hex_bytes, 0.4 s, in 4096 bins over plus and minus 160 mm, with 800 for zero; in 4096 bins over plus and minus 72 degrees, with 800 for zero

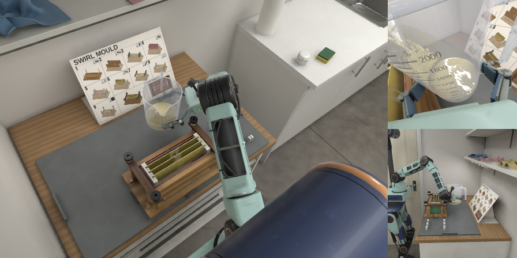R -61 898 705, -88 44 -16, -22 -7 97, 127. Base. Camera 1052, 6 82 57, 100 -8 0

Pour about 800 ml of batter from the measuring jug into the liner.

B7883D9217537F08B625D800800800
